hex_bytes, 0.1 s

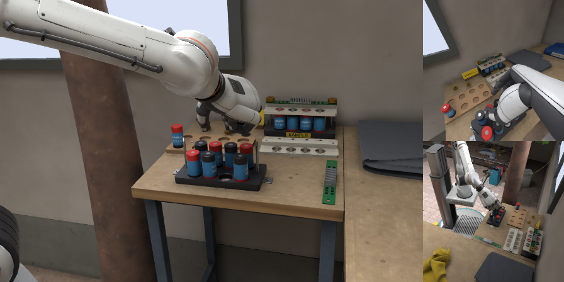R -4 303 814, -28 76 58, 91 2 41, 23, tips 21 35 177, 22 98 178, 9 61 105, -14 58 94, -31 55 84. Base. Camera 438, -3 39 92, 100 7 0

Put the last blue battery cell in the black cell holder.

8907E98788877B0755D49800800800800800800800800800800800800800800800800800800
